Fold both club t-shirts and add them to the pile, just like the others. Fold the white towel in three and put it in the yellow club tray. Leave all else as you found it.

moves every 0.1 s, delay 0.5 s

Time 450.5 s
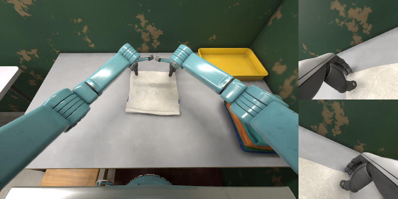C555 R531626381486599508539498592029t515525624i522568625m504568625e572575295 L481626383514599508540502408029t515475624i521431625m504431625e445577294 E500556

R499507499500500500500 L501505500
Rt501499501
R500506500 Li500499500
L500504501t501497500i500502500m500501500
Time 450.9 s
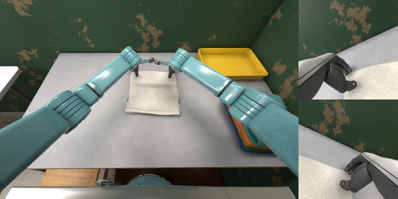C555 R530629381487599511539495592028t515525624i522568625m504568625e571576294 L481628382512599511540505409029t515475624i521431625m504431625e445579293 E500556

R500505500t501498501 Lt501494499i500504499m500502499
hold
Rt501500500 Lt501492498i500505499m500503499
R499505499t501504500i499497500m500499500 L500503499t500494499m500503500
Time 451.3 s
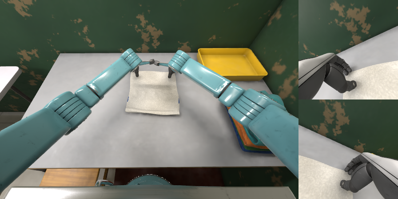C555 R530629381487598512539494592028t515526624i522568625m504569625e571577294 L482628383512598512540506408028t515475624i521431625m504431625e445579293 E500556

R499505498t501510498i499494499m500497499 Lt500491498i500506499m500504500
R499505498t502516496i499490498m500494499 L501503498t500491498i500506499m500504500
Rt502519494i500488496m500492498 Lt501491497i500507498m500505499
R499504498t501513496 L502504498t500495499i500504499
Rt501508497i500494498m500496499 L502504498m500503500
